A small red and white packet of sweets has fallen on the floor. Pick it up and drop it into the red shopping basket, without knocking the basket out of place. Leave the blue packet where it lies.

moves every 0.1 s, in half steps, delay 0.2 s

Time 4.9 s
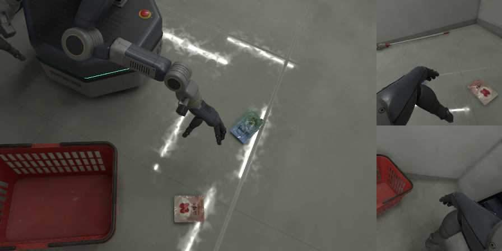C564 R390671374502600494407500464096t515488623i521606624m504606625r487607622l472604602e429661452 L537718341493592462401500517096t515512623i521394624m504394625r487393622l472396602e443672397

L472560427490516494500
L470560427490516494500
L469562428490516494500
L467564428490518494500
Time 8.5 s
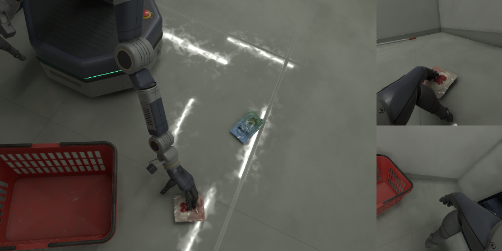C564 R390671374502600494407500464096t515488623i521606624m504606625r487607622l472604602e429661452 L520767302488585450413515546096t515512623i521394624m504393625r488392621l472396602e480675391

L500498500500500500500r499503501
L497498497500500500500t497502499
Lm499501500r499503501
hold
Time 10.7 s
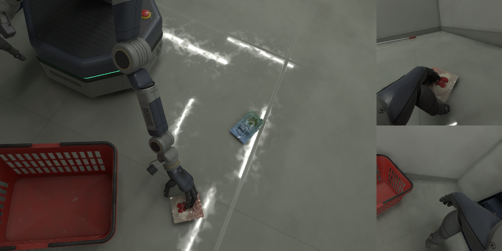C564 R390671374502600494407500464096t515488623i521606624m504606625r487607622l472604602e429661452 L520766301487586451412513546070t515493625i521410626m504408625r487409621l472407608e478675391

L500496500t500490500i500512500m500512500r500512500l500512500
L500496500t500491500i500512500m500512500r500512500l500511500
L500496500t500491500i500512500m500512500r500512500l500511500
L498496501t500491500i500512500m500512500r500512500l500511500
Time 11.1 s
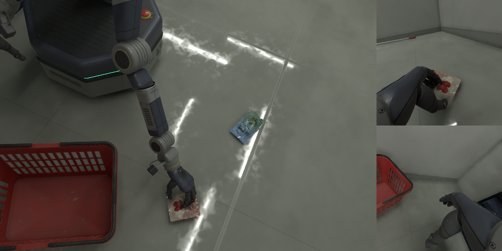C564 R390671374502600494407500464096t515488623i521606624m504606625r487607622l472604602e429661452 L521766301487586451412513546041t515479624i521424625m504423626r487425621l473423609e478675391

L498496501t500490500i500512500m500513500r500511500l500512500
Lt501496499i500504499m500502499r500506500l500505500
Lt501488497i499507498m500504498r501506500l500505500
Lt502482494i499509497m501507497r501506499l500505500
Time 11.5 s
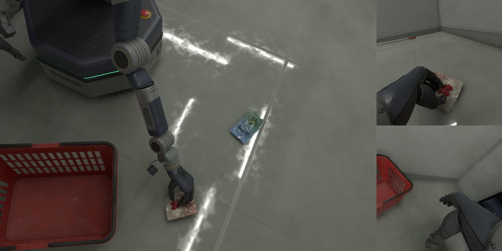C564 R390671374502600494407500464096t515488623i521606624m504606625r487607622l472604602e429661452 L521765300487586451412513546017t515470625i521439626m504436626r487438622l472437610e477675391

Lt501483495
hold
Li500503499
Lr500504499
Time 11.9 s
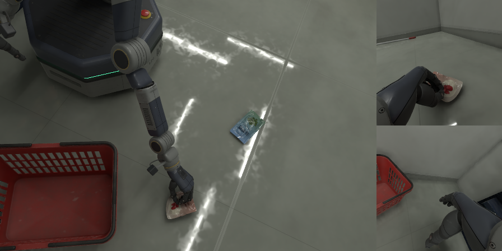C564 R390671374502600494407500464096t515488623i521606624m504606625r487607622l472604602e429661452 L520765300487586451412513546000t516457621i520446623m504442623r487441623l472443610e477675391

Li500504499m500502501l500501500
Lr500504499
L500494500t501493497
L500490500i500505499m500503500r501505498l500501500
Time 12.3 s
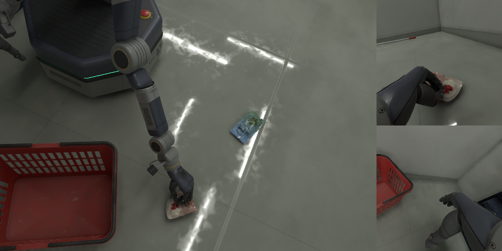C564 R390671374502600494407500464096t515488623i521606624m504606625r487607622l472604602e429661452 L521765300487586451412513546000t516456621i521446624m504442623r487442623l472443610e477675391

L500482500t501492497
L502470499l500501500
L501454498498502499500i499506497m500502499r501504499l500502500
L500438500t501492497
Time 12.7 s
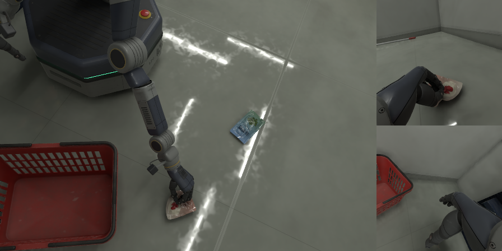C564 R390671374502600494407500464096t515488623i521606624m504606625r487607622l472604602e429661452 L520763300487586451412513546000t516456621i521446624m504444624r487444623l472444610e475676392

L500418500502508499500i500506498
L501404502504516501500i500506498r500503499
L500402500504516501500
L498414499502516501500
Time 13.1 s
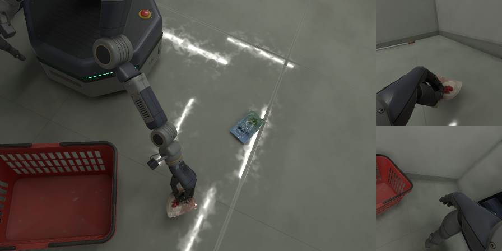C564 R390671374502600494407500464096t515488623i521606624m504606625r487607622l472604602e429661452 L520748300485586452415513551000t516455621i521446624m504445623r487445623l472446610e464677395

L498444499502510501500
L500478500500504500500
hold
hold
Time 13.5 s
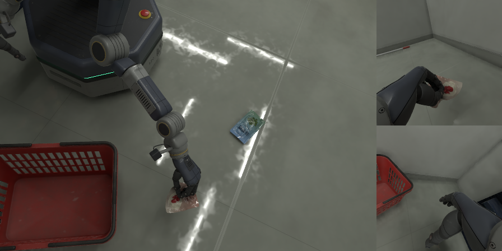C564 R390671374502600494407500464096t515488623i521606624m504606625r487607622l472604602e429661452 L520733300480587456420511559000t516455621i521446624m504445623r487446622l472446610e461678398

hold
hold
hold
L500496500
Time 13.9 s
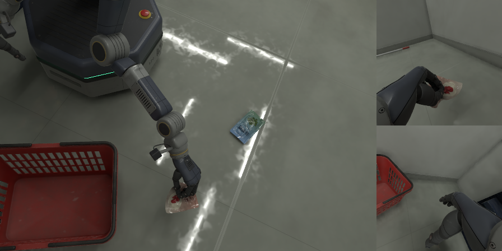C564 R390671374502600494407500464096t515488623i521606624m504606625r487607622l472604602e429661452 L520733300480587456420511559000t515455621i521446624m504445623r487446622l472446610e461678398

hold
hold
hold
hold
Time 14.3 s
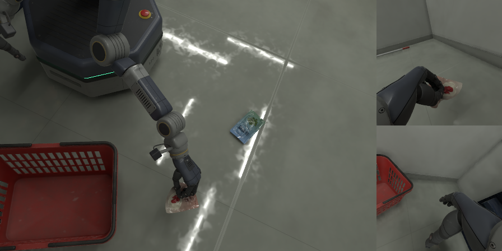C564 R390671374502600494407500464096t515488623i521606624m504606625r487607622l472604602e429661452 L520733300480587456420511559000t515455621i521446624m504445623r487446622l472446610e461678398

hold
hold
hold
hold
hold
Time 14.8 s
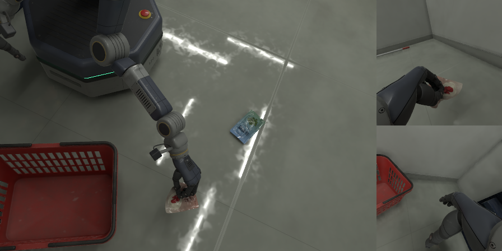C564 R390671374502600494407500464096t515488623i521606624m504606625r487607622l472604602e429661452 L520733300480587456420511559000t515455621i521446624m504445623r487446622l472446610e461678398

hold
hold
hold
hold
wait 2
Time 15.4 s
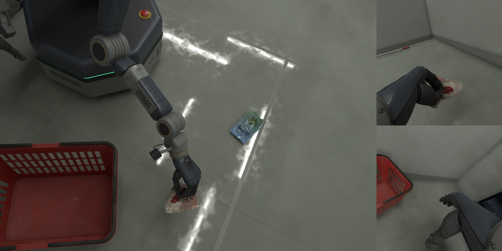C564 R390671374502600494407500464096t515488623i521606624m504606625r487607622l472604602e429661452 L520733300480587456420511559000t515455621i521446624m504445623r487447622l472446610e461678398

L498466501502506499500
L494434500504512499500
L487410497504516501500
L483400498505520503500
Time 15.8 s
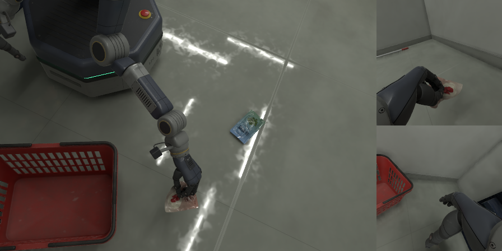C564 R390671374502600494407500464096t515488623i521606624m504606625r487607622l472604602e429661452 L520728300479588457422511561000t515455621i521446624m504445623r487447622l472446610e461678398

L479396497504522501500
L472398497504522501500
L462402498504520501500
L456404497504520501500
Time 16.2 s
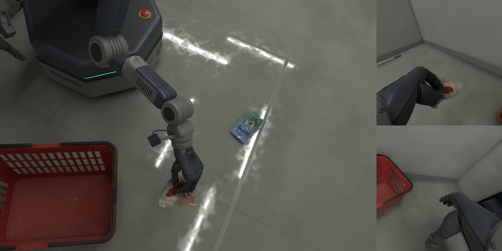C564 R390671374502600494407500464096t515488623i521606624m504606625r487607622l472604602e429661452 L515707300472589464432508573000t515455621i521446624m504445623r487447622l472446610e460677395

L448408497507522502500
L439416497507522502500
L429426496504520501500
L420434494504520501500
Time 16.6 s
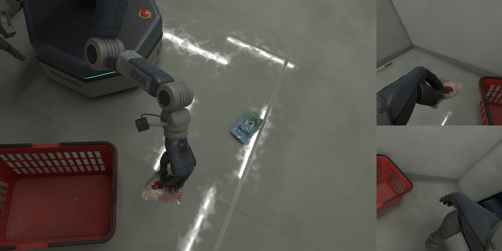C564 R390671374502600494407500464096t515488623i521606624m504606625r487607622l472604602e429661452 L504686300466590473444504583000t515455621i521446624m504445623r487447622l472446610e459673388

L412444494505522503500
L406454496505522503500e469478485
L402466497504520501500
L400478495504522501500
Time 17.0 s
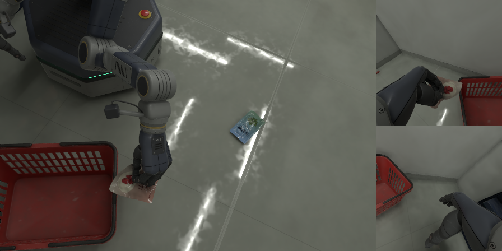C564 R390671374502600494407500464096t515488623i521606624m504606625r487607622l472604602e429661452 L486673299462591482458500591000t515455621i521446624m504445623r487447622l472446610e455668384

L400492495507522502500
L397502494505520503500
L398516496504520501500
L402530497504520501500
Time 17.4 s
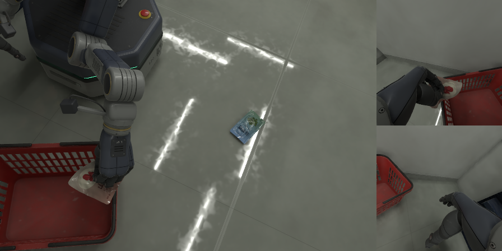C564 R390671374502600494407500464096t515488623i521606624m504606625r487607622l472604602e429661452 L463670298459591493473496596000t515455621i521446624m504445623r487447622l472446610e449665383

L410546495504520501500
L418558495504520501500
L429572498504516501500
L442582499502512501500
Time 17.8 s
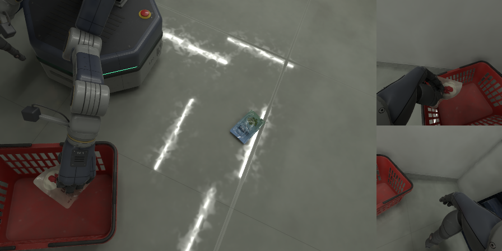C564 R390671374502600494407500464096t515488623i521606624m504606625r487607622l472604602e429661452 L442678297458591503489492599000t515455621i521446624m504445623r487447622l472446610e444666387

L454590500
L467594498e501518527
L477598500e502516524
L484600500
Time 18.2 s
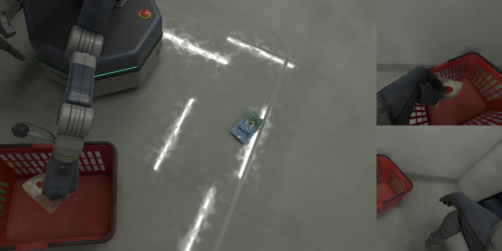C564 R390671374502600494407500464096t515488623i521606624m504606625r487607622l472604602e429661452 L430698297458590508496489599000t515455621i521446624m504445623r487447622l472446610e444670392

L490602501
L496598501
L499590502
L500578500
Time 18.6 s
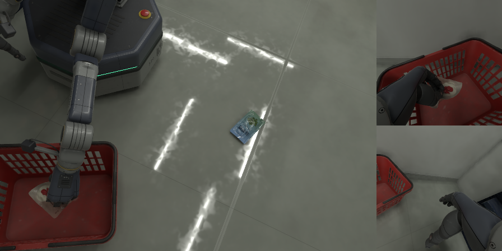C564 R390671374502600494407500464096t515488623i521606624m504606625r487607622l472604602e429661452 L426721297458590508496489599000t515455621i521446624m504445623r487447622l472446610e446673396

L500560500
L500540500
L500518500
L500504500
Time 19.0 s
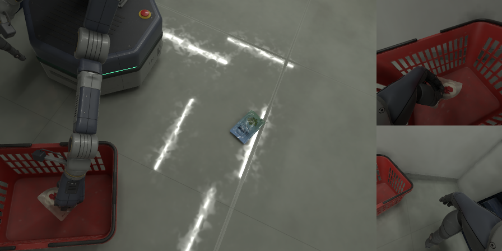C564 R390671374502600494407500464096t515488623i521606624m504606625r487607622l472604602e429661452 L426737297458590508496490599000t515455621i521446624m504445623r487447622l472446610e448674395

hold
hold
hold
hold
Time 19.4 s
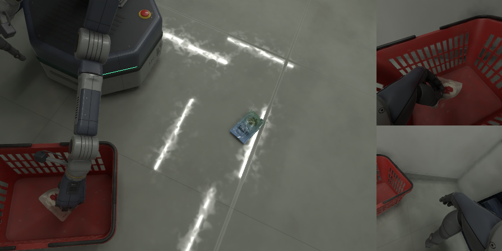C564 R390671374502600494407500464096t515488623i521606624m504606625r487607622l472604602e429661452 L426739297458590507496490599000t515455621i521446624m504445623r487447622l472446610e449673395

hold
hold
hold
hold
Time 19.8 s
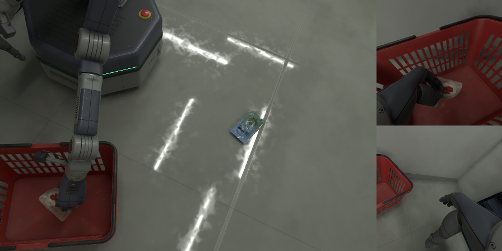C564 R390671374502600494407500464096t515488623i521606624m504606625r487607622l472604602e429661452 L426739297458590507496490599000t515455621i521446624m504445623r487447622l472446610e449673395

hold
Lt501495498i499505498m500500501r501500500l500498500
L500496500t500512504i500489503m499485504r499487503l497486502
L500494500t500537506i501466504m499467504r499464503l497464500
Lt500553502i500459502m500456501r500455499l500461496
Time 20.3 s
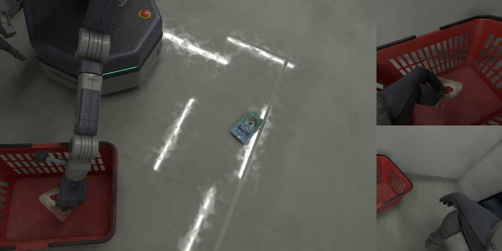C564 R390671374502600494407500464096t515488623i521606624m504606625r487607622l472604602e429661452 L426739297458590507496490599000t515455621i521446625m504444624r487445623l472445610e449673395

L501496502t500542498i500464497l503469492
L501494502m501482497
L501480502m500494498r501494498l502493496
L501464502
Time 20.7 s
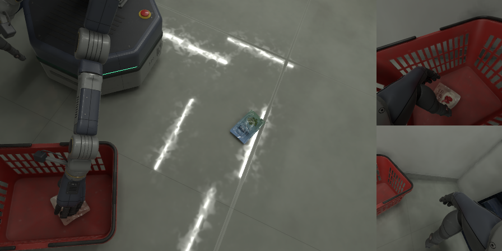C564 R390671374502600494407500464096t515488623i521606624m504606625r487607622l472604602e429661452 L426738297458590507496490599091t515506625i521401626m504400627r487399623l471402606e449674395

L501444502
L502428506
L503412512
L507400517e484498508
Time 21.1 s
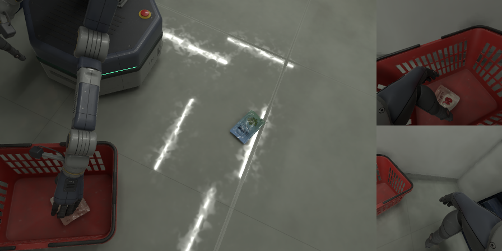C564 R390671374502600494407500464096t515488623i521606624m504606625r487607622l472604602e429661452 L426729297458590507496490599096t515510624i521397625m504396625r488396622l473400604e448674397

L508394523
L510394529
L512398536
L513404542
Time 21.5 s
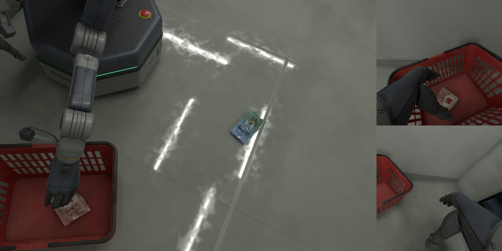C564 R390671374502600494407500464096t515488623i521606624m504606625r487607622l472604602e429661452 L428707301458590507496490599096t515510623i521396625m504396625r488395622l473400605e445674399

L512424538
L510448530
L507474517
L502492506
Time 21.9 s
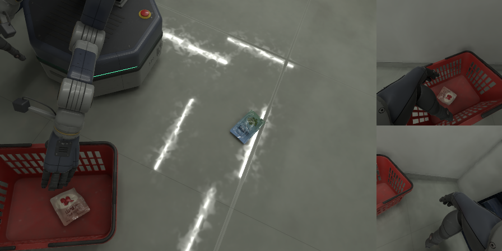C564 R390671374502600494407500464096t515488623i521606624m504606625r487607622l472604602e429661452 L430688309458590507496490599096t515510623i521396625m504396625r488395622l473400605e444675401

hold
hold
L500498500
hold
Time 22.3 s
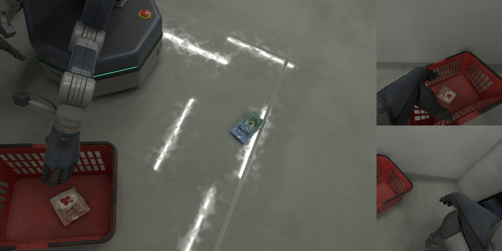C564 R390671374502600494407500464096t515488623i521606624m504606625r487607622l472604602e429661452 L431687311458590507496490599096t515510623i521396625m504396625r488395622l473400605e444675401

hold
hold
hold
hold
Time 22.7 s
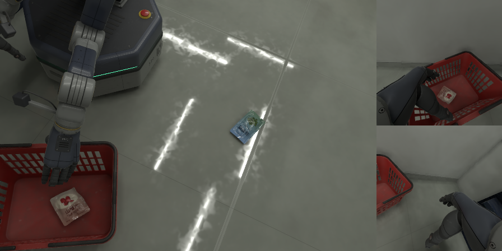C564 R390671374502600494407500464096t515488623i521606624m504606625r487607622l472604602e429661452 L431687311458590507496490599096t515510623i521396625m504396625r488395622l473400605e444674401

done
